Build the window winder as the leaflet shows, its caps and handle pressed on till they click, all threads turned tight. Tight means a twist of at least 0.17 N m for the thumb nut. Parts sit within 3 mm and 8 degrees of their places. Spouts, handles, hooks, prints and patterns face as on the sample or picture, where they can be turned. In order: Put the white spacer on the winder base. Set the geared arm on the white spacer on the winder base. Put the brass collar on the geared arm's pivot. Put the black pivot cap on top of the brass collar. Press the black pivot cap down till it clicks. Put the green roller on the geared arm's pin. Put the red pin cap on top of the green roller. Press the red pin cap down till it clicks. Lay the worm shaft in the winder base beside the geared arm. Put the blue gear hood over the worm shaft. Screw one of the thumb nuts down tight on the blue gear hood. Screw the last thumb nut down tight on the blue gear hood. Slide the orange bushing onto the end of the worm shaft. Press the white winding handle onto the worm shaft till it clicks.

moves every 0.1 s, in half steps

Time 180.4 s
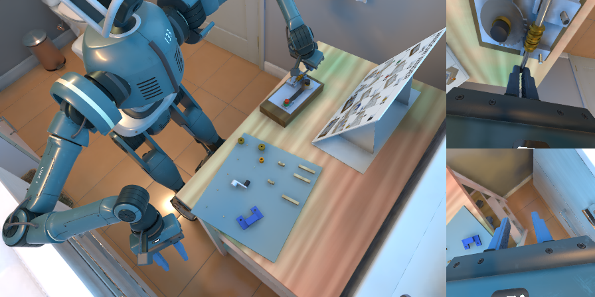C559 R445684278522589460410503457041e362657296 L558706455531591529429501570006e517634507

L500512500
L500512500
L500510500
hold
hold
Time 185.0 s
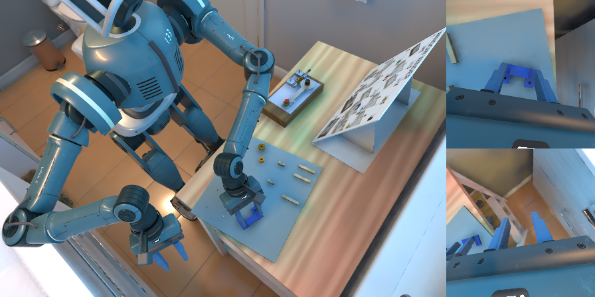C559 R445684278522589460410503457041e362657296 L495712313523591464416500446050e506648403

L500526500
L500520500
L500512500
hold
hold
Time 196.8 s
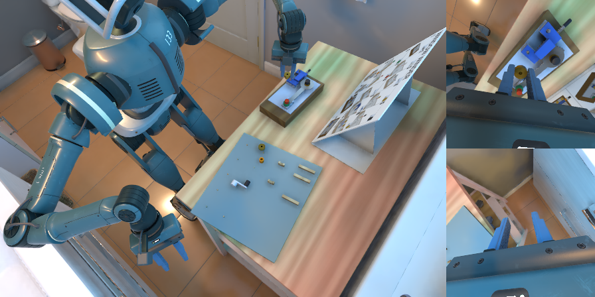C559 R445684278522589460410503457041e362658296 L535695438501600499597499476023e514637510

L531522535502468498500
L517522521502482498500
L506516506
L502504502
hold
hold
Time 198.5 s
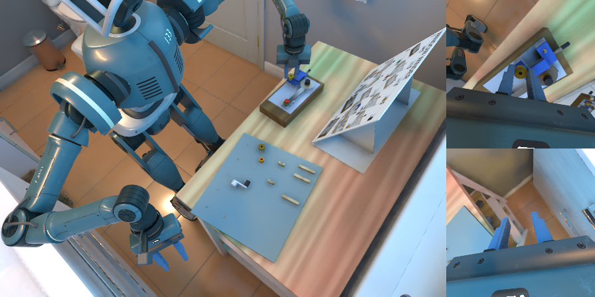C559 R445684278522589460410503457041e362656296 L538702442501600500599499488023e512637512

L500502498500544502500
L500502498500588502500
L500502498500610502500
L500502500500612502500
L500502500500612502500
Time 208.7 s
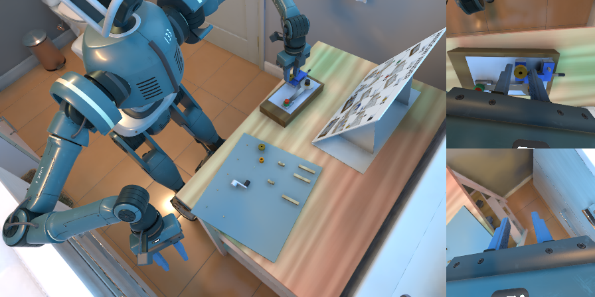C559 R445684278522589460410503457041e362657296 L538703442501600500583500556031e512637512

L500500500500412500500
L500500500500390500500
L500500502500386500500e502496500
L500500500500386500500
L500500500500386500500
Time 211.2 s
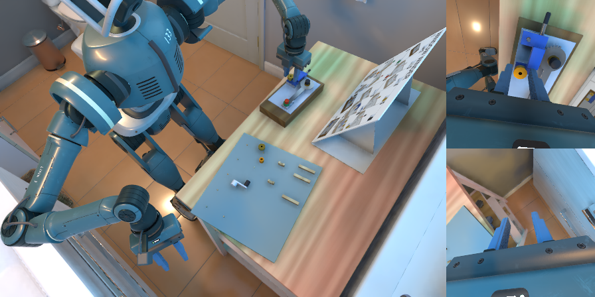C559 R445684278522589460410503457041e362656296 L538703442500600500578500438031e513638512

Re500502500 L500500500500386498500e500494500
L500500500500392500500
L500498498500430500500
hold
hold
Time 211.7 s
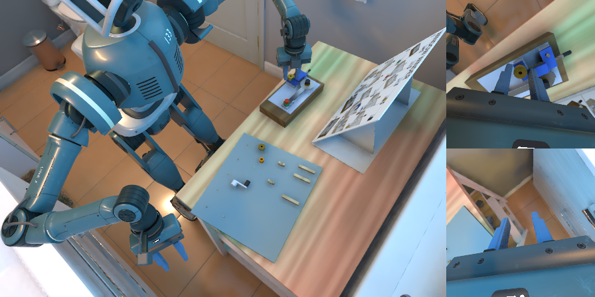C559 R445684278522589460410503457041e362656296 L538703442500600500600500505031e512637512

L500500500500500500469
hold
hold
hold
hold
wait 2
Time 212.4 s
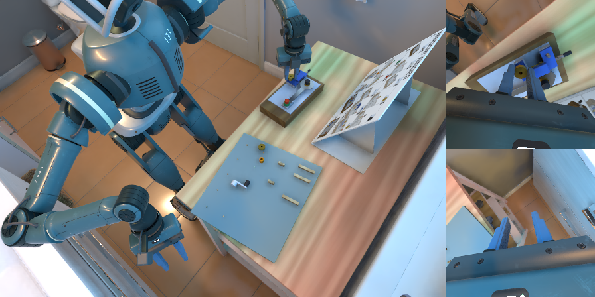C559 R445684278522589460410503457041e362656296 L538703442500600500600500505023e512637512

L500500500500546500500
L500500500500590500500
L500500500500610500500
L502500500500612500500
L502500500500612500500
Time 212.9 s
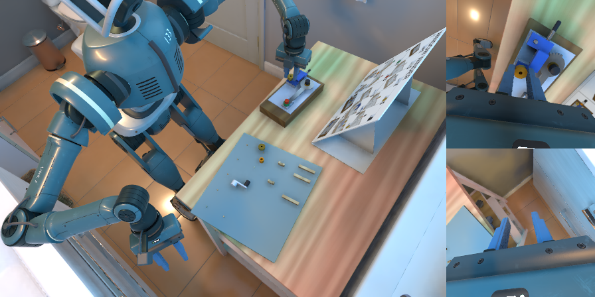C559 R445684278522589460410503457041e362656296 L538703442500600500585500447023e512638512

L502500500500612502500
L502500500500612502500
L502500500500612502500e502494502
L502500500500612502500
L502500500500612502500
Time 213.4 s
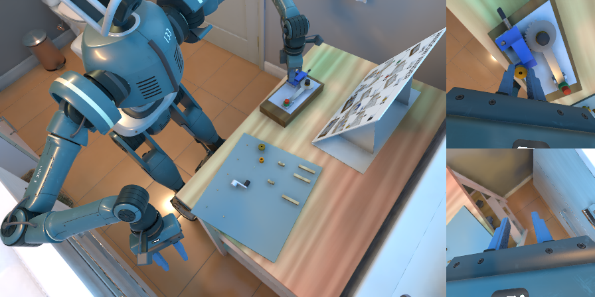C559 R445684278522589460410503457041e362656296 L538703442501600500491500400023e512637512

L502500500500612502500
L502500500500612502500
L502500500500612502500
L502500500500612502500
L502500500500612502500
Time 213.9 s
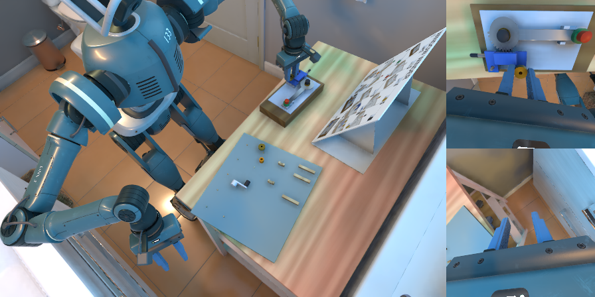C559 R445684278522589460410503457041e362656296 L538703442501600500411501455023e512638512

Re500500498 L502500500500612502500e502494498
L500500500500612502500
L500500500500612504500
L500500500500612504500
L500500500502612502500
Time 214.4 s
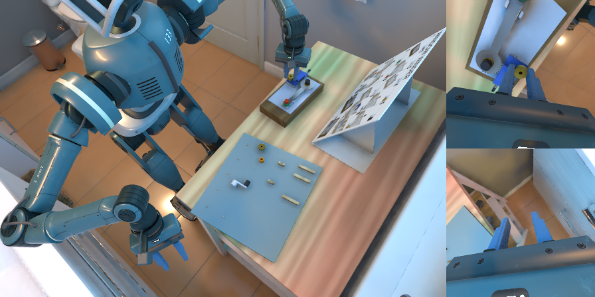C559 R445684278522589460410503457041e362656296 L538703442502600500414502551023e512637512

L500500500502612502500
L500500500502612502500
L500500500502612502500
L500500500502612502500e506496494
Re502508502 L500500500502612502500
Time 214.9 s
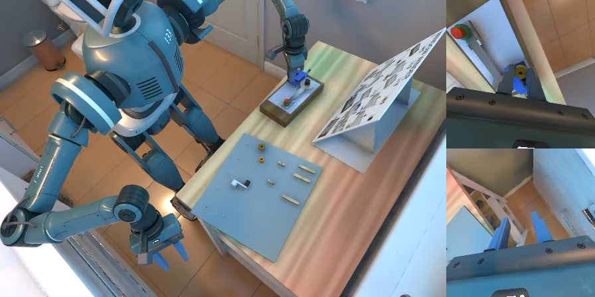C559 R445684278522589460410503457041e362656296 L538703442501600499497501600023e512637513

L500500500502608502500
L500500500502586502500
L500500500502564500500
L500500500502552500500
L500500500502548500500
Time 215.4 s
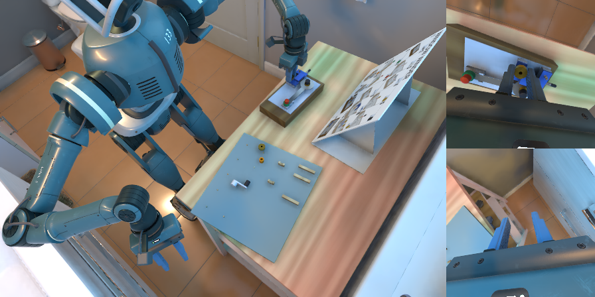C559 R445684278522589460410503457041e362657296 L538703442500600499564500577023e512638512

L500500500502548500500
L500500500502544500500
L500500500502528500500
L500500500502512500500
hold
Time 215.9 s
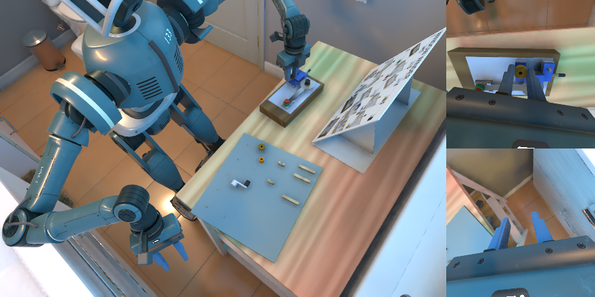C559 R445684278522589460410503457041e362657296 L538703442500600499584500554023e512638512

hold
L500500500502500500510
L500500500502500500508
hold
hold
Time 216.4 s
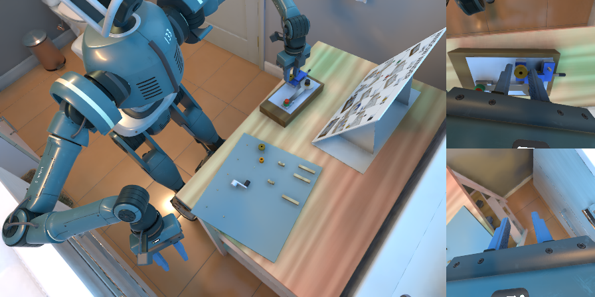C559 R445684278522589460410503457041e362657296 L538703442500600500584500554031e512638512

L500500502500492500500
L500500502500454500500e502494500
L500500500500412500500
L500500498500390498500
L500502500502386500500
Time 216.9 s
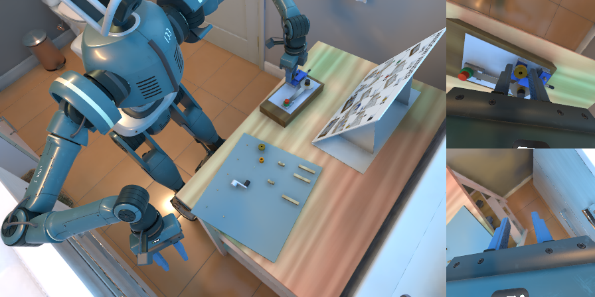C559 R445684278522589460410503457041e362656296 L538703442501600500546500589031e512637512

L500500500500386500500
L500500500500386500500
L500500500500386498500
L500500500500384500500
Re500500498 L500500500500384500500e500494500
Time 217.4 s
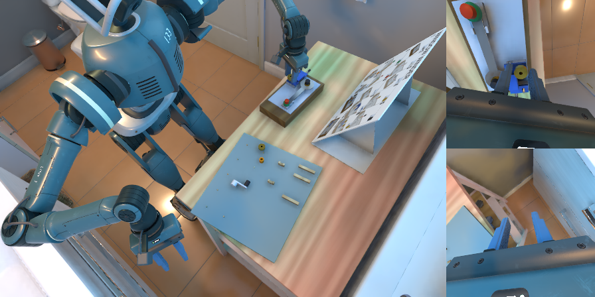C559 R445684278522589460410503457041e362656296 L538703442501600500448500585031e512638512

L500500500500386500500
L500498500500386500500
L500500502502386500500
L500500500502386500500
L500500498500386498500
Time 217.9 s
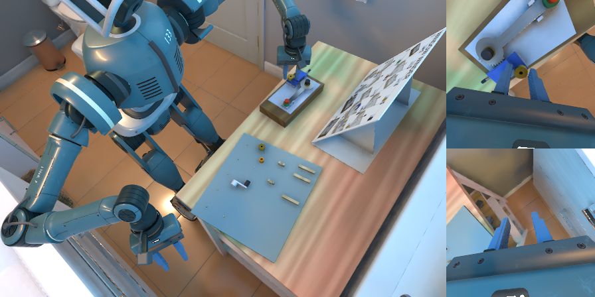C559 R445684278522589460410503457041e362656296 L538703442500600500400500500031e513637512

L500500500500386498500
L500500502500386500500
L500500500500386500500e504496498
L500500500500386500500
L500500498500386500500
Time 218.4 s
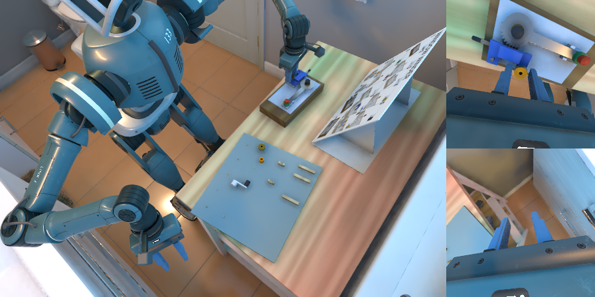C559 R445684278522589460410503457041e362656296 L538703442500600500448500414031e512637512

L500502500502384500500
L500500500502384500500
L500500500500386500500
L500500500500386498500
L500500500502386498500
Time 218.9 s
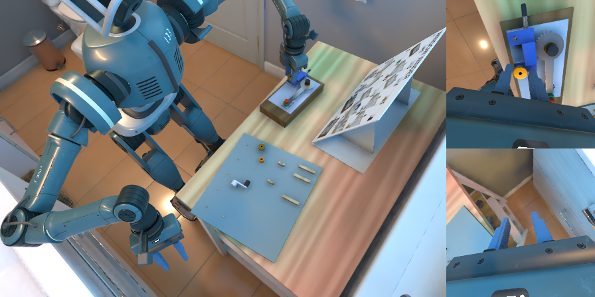C559 R445684278522589460410503457041e362656296 L538703442501600500547500412031e512638512

Re500502500 L500500500502386500500e502494498
L500500500500386500500
L500498500500386500500
L500500500500392500500
L500500500500430500500
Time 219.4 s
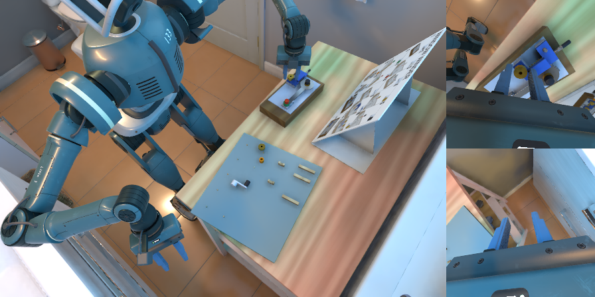C559 R445684278522589460410503457041e362656296 L538703442500600500600500493031e513637512

hold
L500500500500496500500
L500500500500500500470
hold
hold
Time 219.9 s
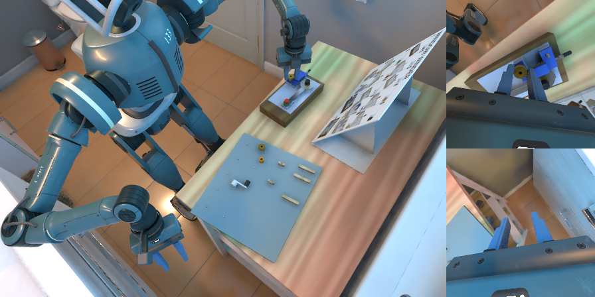C559 R445684278522589460410503457041e362656296 L538703442500600500600500505022e512638512

hold
hold
hold
L500500500500526500500
L500500500500554500500
L500500500500566500500
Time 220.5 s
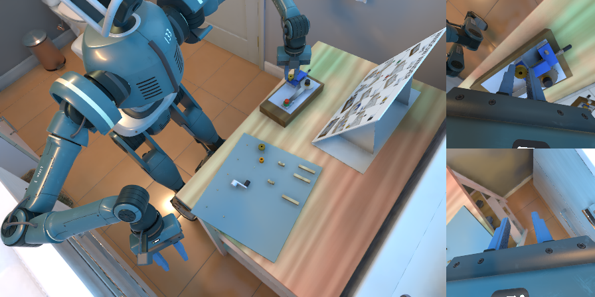C559 R445684278522589460410503457041e362656296 L538703442500600500599500487021e512638512

L500500500500566500500
L502500500500566500500
L502500500500568500500
L502500500500566500500
L502500500500566500500
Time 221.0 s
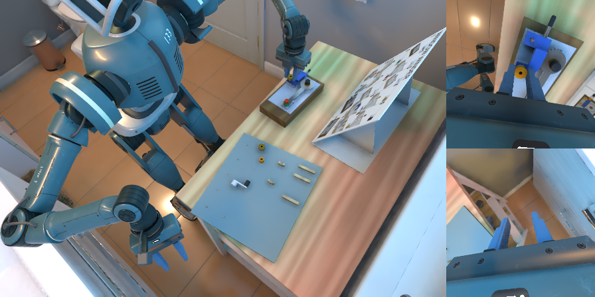C559 R445684278522589460410503457041e362656296 L538703442501600500574500433021e512638512

L502500500500566500500e502494502
Re502506500 L502500500500566502500
L502500500500566502500
L502500500500566502500e502498500
L502500500500566502500
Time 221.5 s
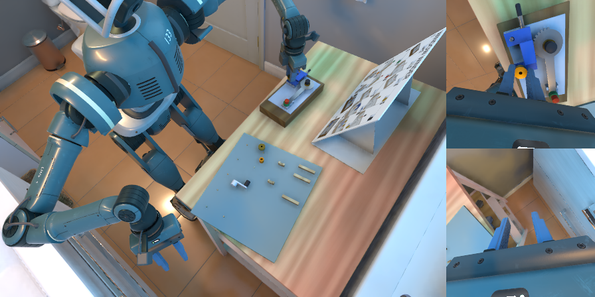C559 R445684278522589460410503457041e362657296 L538703442501600500524500403021e512638512

L502500500500566502500
L502500500500566502500
L502500500500566502500
L502500500500566502500
L502500500500566502500
